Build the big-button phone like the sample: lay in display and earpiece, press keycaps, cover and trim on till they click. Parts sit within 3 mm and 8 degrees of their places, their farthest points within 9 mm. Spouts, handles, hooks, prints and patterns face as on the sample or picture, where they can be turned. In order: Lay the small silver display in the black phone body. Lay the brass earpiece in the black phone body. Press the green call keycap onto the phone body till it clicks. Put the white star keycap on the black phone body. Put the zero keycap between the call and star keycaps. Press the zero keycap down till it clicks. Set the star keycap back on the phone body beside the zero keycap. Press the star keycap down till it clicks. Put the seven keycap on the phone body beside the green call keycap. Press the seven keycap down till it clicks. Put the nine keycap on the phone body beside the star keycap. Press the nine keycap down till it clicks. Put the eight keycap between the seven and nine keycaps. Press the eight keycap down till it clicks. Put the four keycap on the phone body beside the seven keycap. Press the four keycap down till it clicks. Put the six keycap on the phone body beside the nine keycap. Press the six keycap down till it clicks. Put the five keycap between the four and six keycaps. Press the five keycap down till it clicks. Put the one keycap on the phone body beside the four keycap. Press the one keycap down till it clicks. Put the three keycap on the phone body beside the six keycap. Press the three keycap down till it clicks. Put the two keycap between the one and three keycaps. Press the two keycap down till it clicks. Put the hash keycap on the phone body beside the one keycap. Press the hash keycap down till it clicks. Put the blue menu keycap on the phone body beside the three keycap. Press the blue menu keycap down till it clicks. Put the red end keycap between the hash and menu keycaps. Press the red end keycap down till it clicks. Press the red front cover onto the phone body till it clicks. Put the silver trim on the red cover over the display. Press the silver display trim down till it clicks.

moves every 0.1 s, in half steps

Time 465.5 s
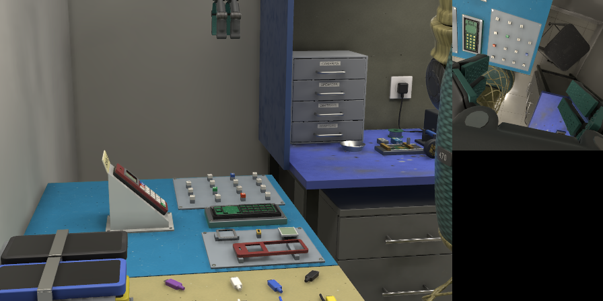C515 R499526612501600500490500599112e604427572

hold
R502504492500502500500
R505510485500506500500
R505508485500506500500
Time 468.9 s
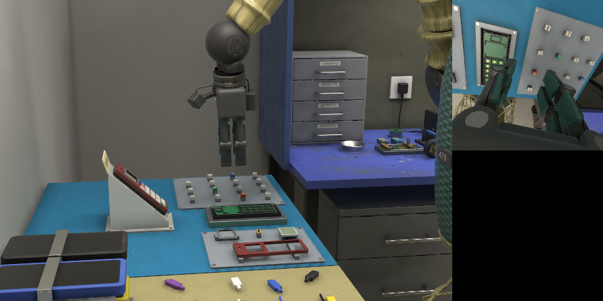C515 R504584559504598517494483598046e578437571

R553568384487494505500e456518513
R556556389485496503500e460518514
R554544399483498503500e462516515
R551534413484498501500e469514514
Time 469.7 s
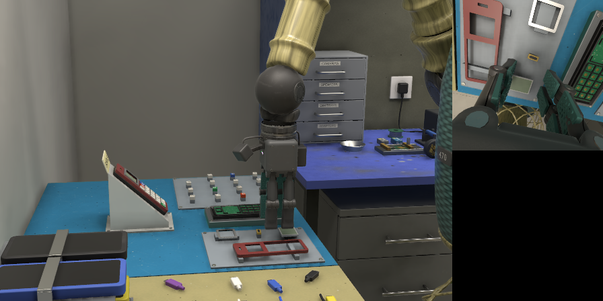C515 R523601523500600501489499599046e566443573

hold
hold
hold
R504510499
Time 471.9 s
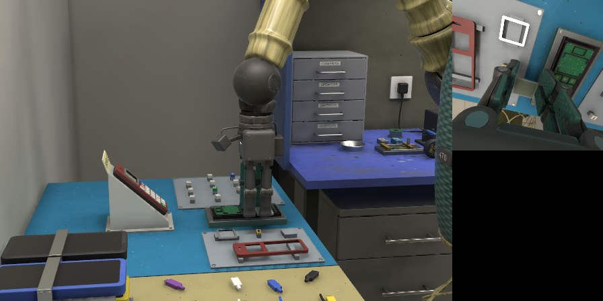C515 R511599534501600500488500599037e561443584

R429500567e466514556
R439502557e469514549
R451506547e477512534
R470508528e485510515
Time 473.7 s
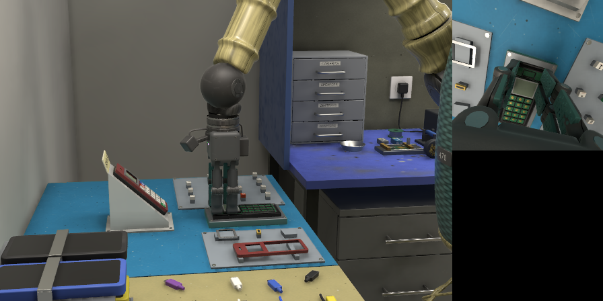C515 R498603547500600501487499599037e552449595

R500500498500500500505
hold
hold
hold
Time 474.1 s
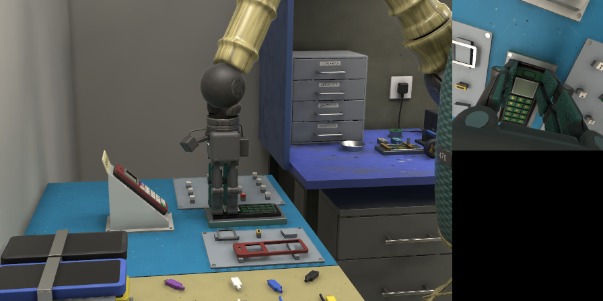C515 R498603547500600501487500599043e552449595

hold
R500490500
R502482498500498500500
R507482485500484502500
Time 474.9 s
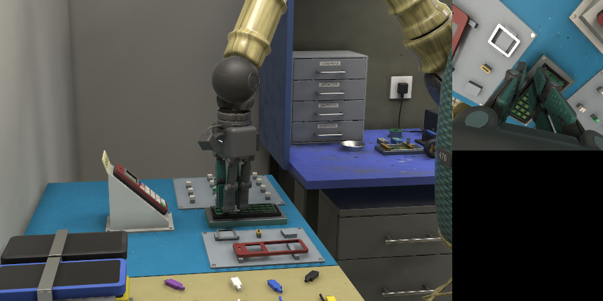C515 R503598535498600500444499583016e553448596

R536500436498402502500
R538502436496400501500e458532534
R535504440496406501500e455538531
R531508451496420501500e459536522
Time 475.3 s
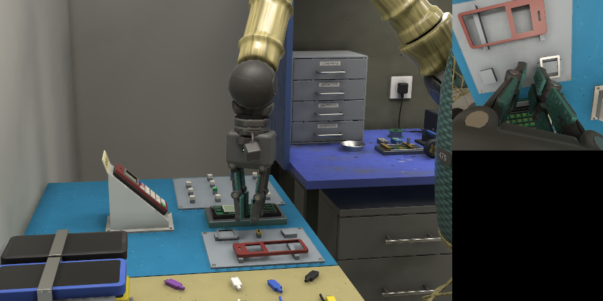C515 R511599522499600497403499525016e545454601

R524512464498438502500e464532515
R515512479498458500500e471526510
R506510491498476500500e482518508
R503506496498488500500e490510508
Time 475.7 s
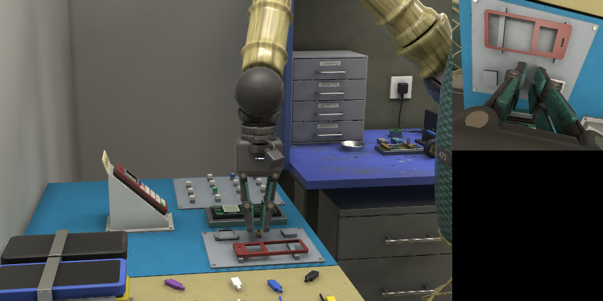C515 R513602518500600495400499496016e539460603

hold
hold
R500498500500508500509
R498498502500516500500
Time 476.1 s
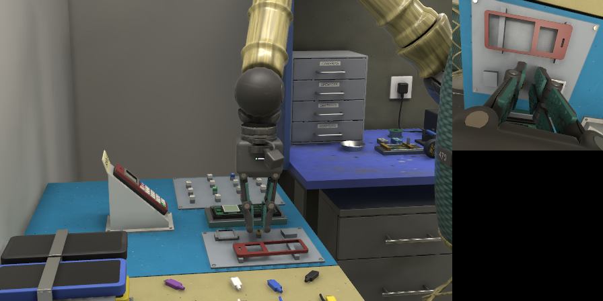C515 R513601518500600495400500499023e539460603

R496498501500528500500
R493498503498544500500
R491498504498564500500
R491500506500580500500
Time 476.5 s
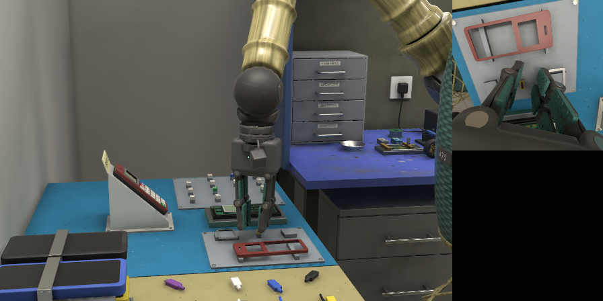C515 R512601519498600494407500538025e544455597

R490500508500590502500e552464435
R490498510498596502500e555466430
R489498512498594502500e558470426
R491498512500588502500e554476427
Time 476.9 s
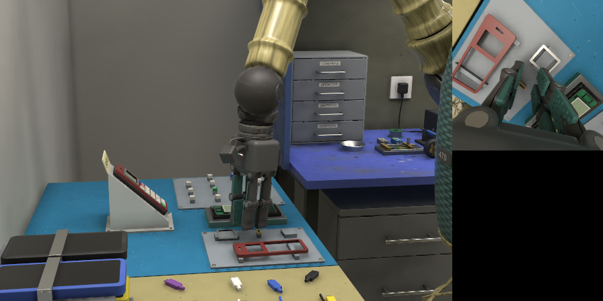C515 R510601521493600497454500589025e556447582

R496500511500574500500e546484438
R496498509500558500500e537490450
R499500506500540500500e523496466
R499500504502524502500
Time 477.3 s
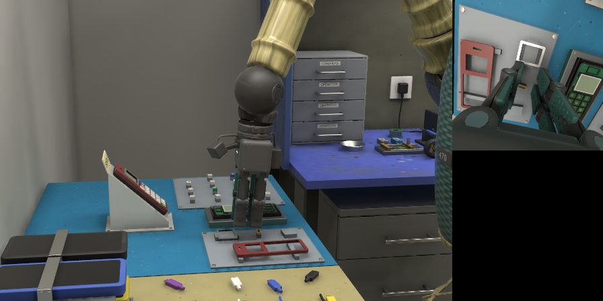C515 R509601523492600500493500600025e563445571

R500500500502510500500
R500500500500502500500
hold
R500500500500500500500
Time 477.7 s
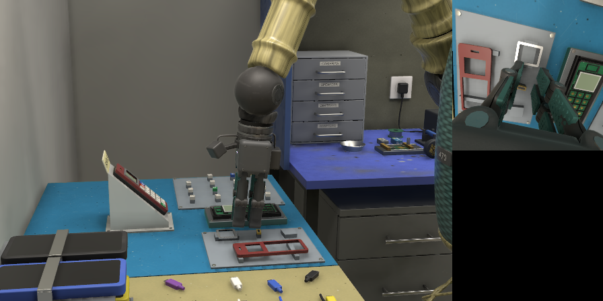C515 R509601523492600500495500600025e565445569

R502500498
R503510496
R503518495
R503518496
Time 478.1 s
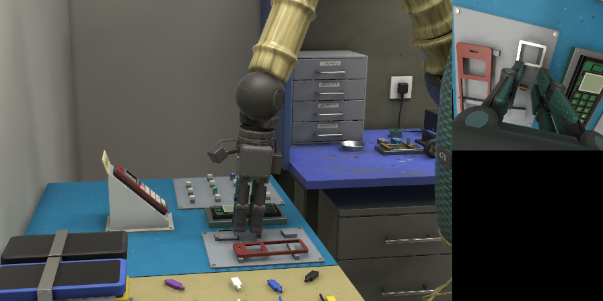C515 R509604522492600500495499600025e564446568

R502510498
R500504500
hold
R500500500
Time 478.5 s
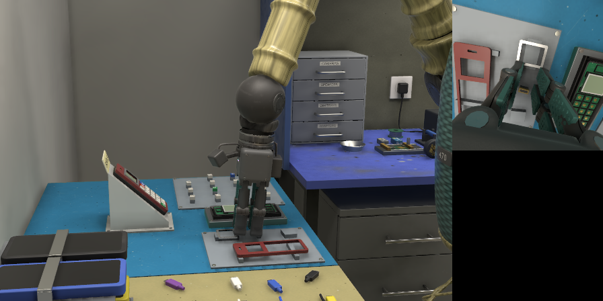C515 R509605522492600500495499600025e563447567

R500500500500500500489
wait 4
R500500500500500500496
hold
hold
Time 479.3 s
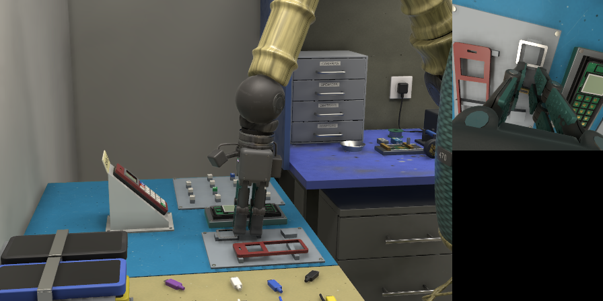C515 R509605522492600500495499600017e563447567

R502492500
R500482502
R492472511500498500500e501488533
R483468525500496500500
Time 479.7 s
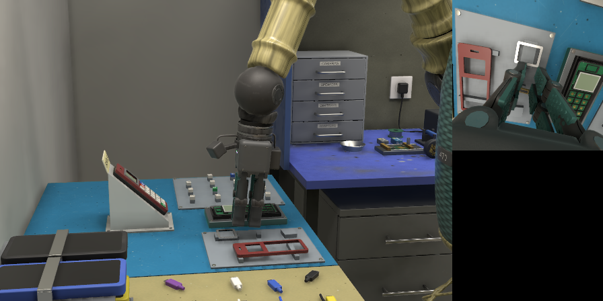C515 R508600524492600500494499600017e564445570

R468476546500494500500
R456488562
R451496569500496500500
R451500568500494500500
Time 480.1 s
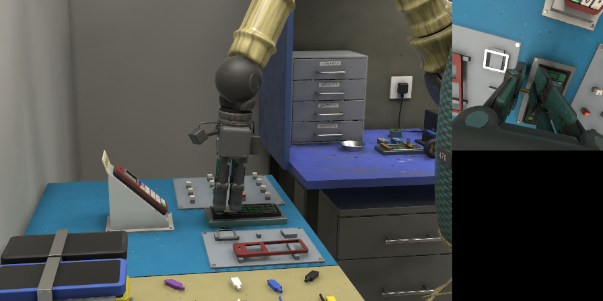C515 R499598538492600499491500600017e560444583

R460502557
R468506544502496500500
R480508527502496500500
R489508512
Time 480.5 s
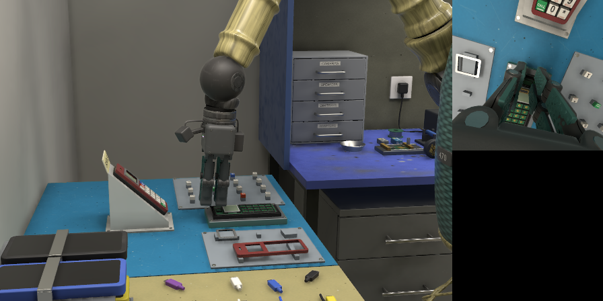C515 R493599546492600499488500599017e556446591

R497504504
R500502500
R500500500
hold
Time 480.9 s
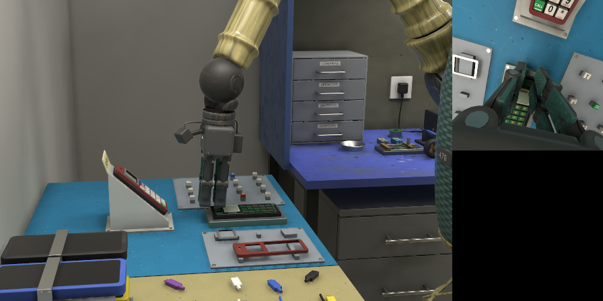C515 R493600547492600500488499599017e555446591

R500500500500498500500
R495504497
R488510498
R490510498
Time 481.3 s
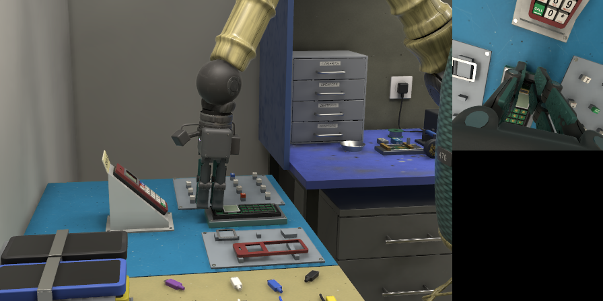C515 R491601546492600500487499599017e554448591

R496508499
R500504500
hold
R500502500
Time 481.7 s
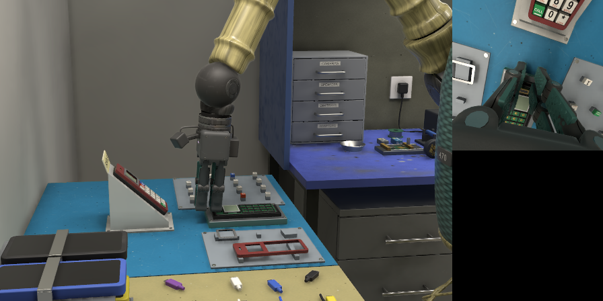C515 R491602546492600500487499599017e553448590

hold
hold
R500500500500500500510
R500500500500500500505
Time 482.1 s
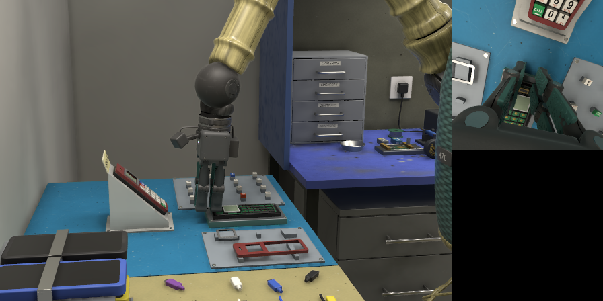C515 R491602546492600500487499599026e553448591

hold
hold
hold
hold
R502490498
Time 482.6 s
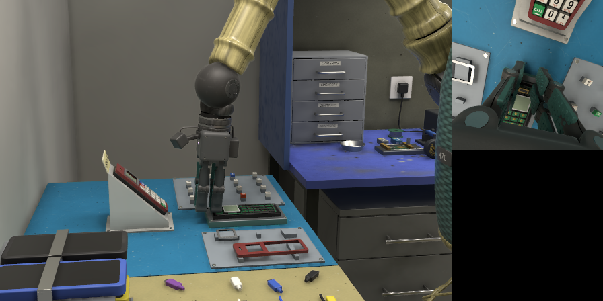C515 R491602546492600500487499599022e553448591

R502480500500498500500
R500480508500486502500
R501486516500470502500
R503492525500450500500e486506579
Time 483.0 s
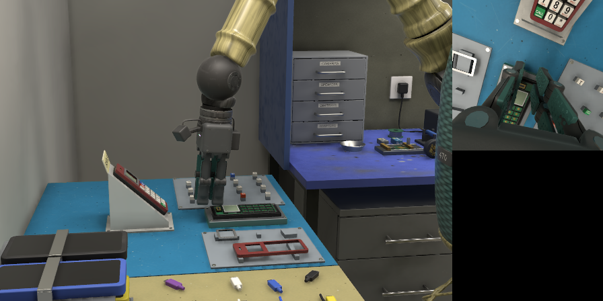C515 R491599548491600499475499597022e554447596

R504494531500434500500e479514602
R507498536500418500500e473524619
R509498535500406500500e470536633
R509500535500400502500e472548637
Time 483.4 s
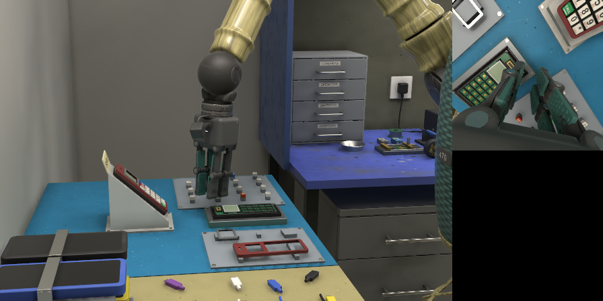C515 R492598555494600494424499565022e549452622

R511500537500398502500
R512500539500398500500
R514500540500400500500
R512502541500398500500
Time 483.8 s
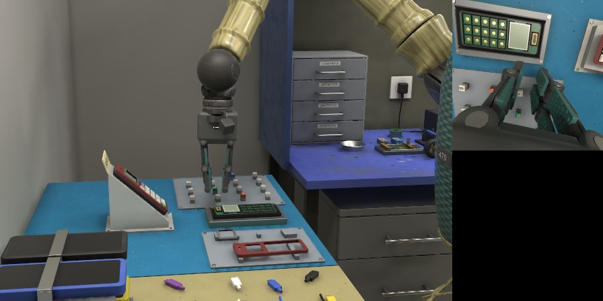C515 R495598564500600491400499494022e545465649

R511502545500398500500e491574602
R509500547500398500500
R508502549500398500500
R509504547500402498500
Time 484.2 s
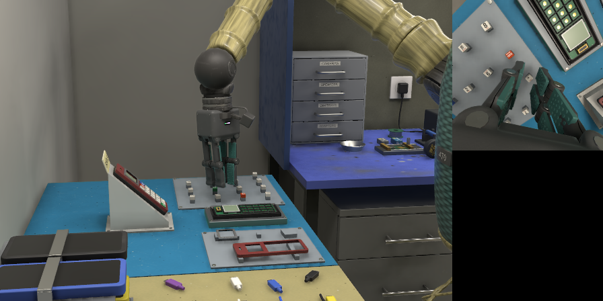C515 R497598575507600493434499425022e545479669

R507504546500408498500e503550556
R504506542500422500500e503542544
R503508533500440500500e504528529
R502508519500458500500e500518512
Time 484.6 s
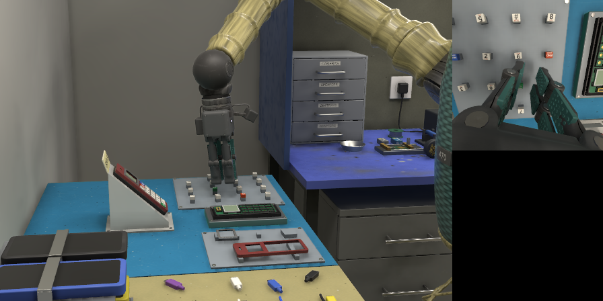C515 R498600584510599498487499401022e546488679

R501506506502474500500e497510505
R500504502502488500500
hold
hold
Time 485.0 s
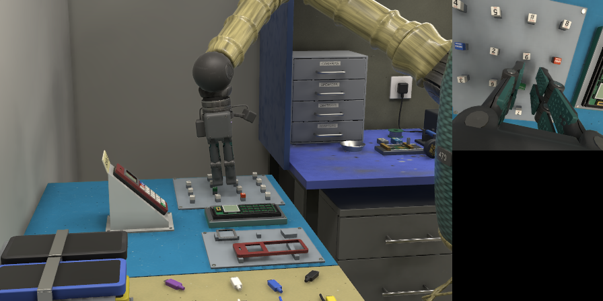C515 R498600585511599500499500400022e545490680

hold
hold
R500510502501498504500
R501520506500496510500
R501518504
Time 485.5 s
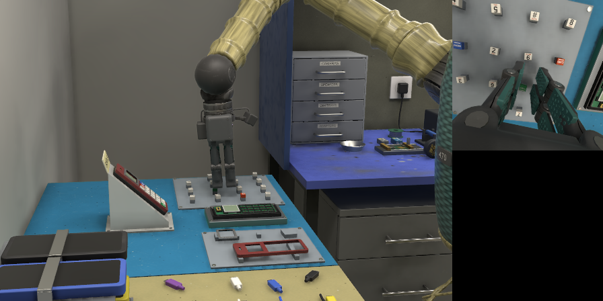C515 R498603586507600500500500400022e545490680

R502512502
R500506500502500500500
hold
R500498498
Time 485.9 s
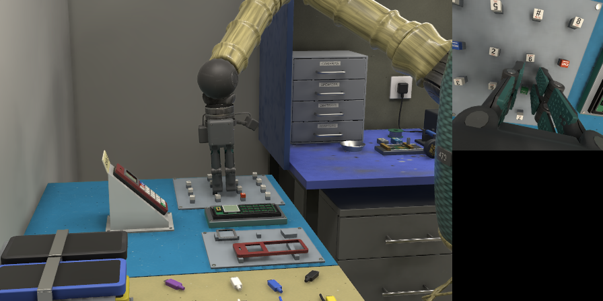C515 R498604586506600501500501400022e545490680

R500498498500500500484
hold
hold
hold
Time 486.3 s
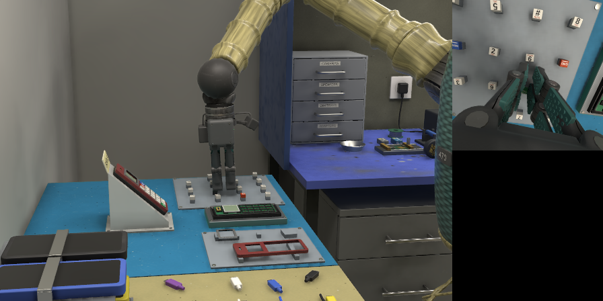C515 R498604586506600501500501400011e545490680

R500500500
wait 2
R500492498
R500484498500502500500
R506478491500514500500
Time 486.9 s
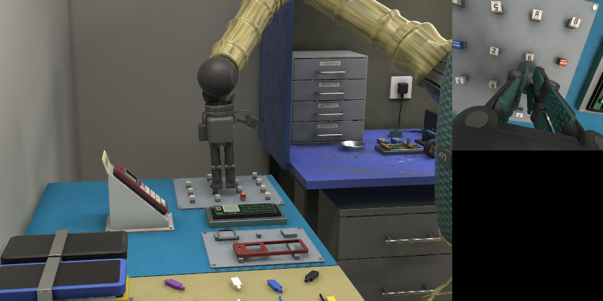C515 R498603586506600500500500400011e546489680

R510476482500530500500
R517478467500550500500
R524484454500566500500e499464465
R525490448500580500500e497460454
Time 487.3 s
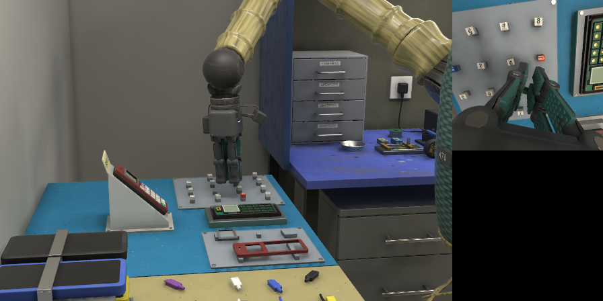C515 R502598579505600499465501406011e546482674

R523494448498592500500e499450445
R521498449498598500500e501444437
R518498451498598500500e505440427
R518500453500598500500e509438418
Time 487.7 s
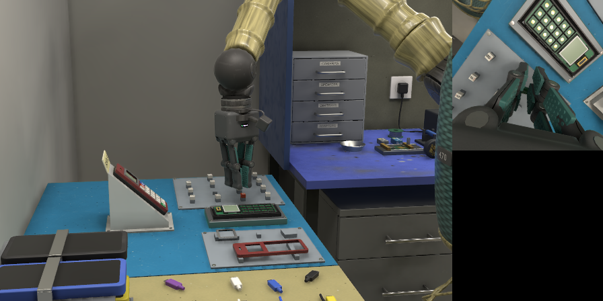C515 R506598568503600495412500452011e546470660

R518498455500598500500e513434409
R517498457500600500500
R519498459498602498500
R521500459500602498500
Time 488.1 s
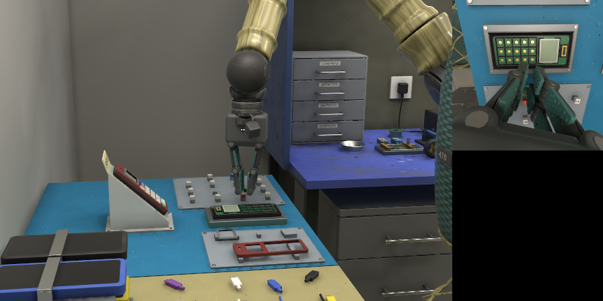C515 R510598558498600495404500527011e550455637

R518500461500602500500e539438371
R520500461500598500500e542448374
R521500466500594500500e546458377
R521504470500584500500
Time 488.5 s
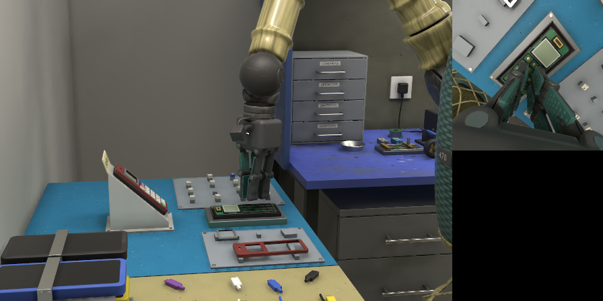C515 R514598550495600498448499586011e559443608

R517506475500566500500
R511506484500546500500
R506506493498530498500
R502504498498516498500
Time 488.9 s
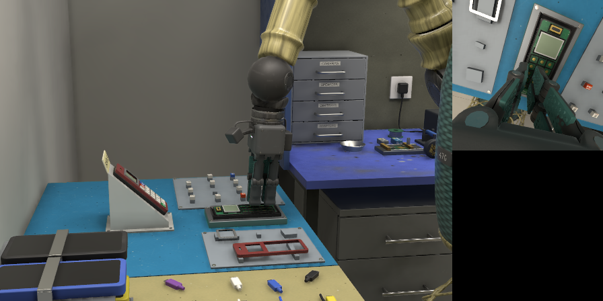C515 R517599546495600500485500599011e564440594

R500502500500504500500
hold
hold
R500506500
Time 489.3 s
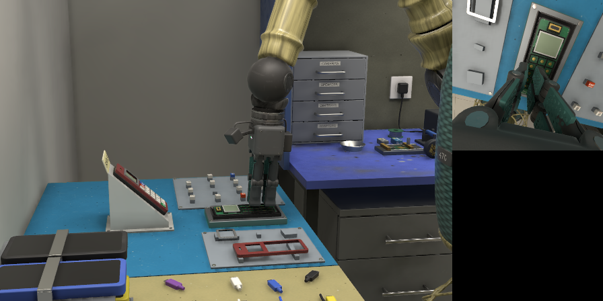C515 R517600546495600500486499599011e564440593

R500512502
R500510500
R500506500
hold
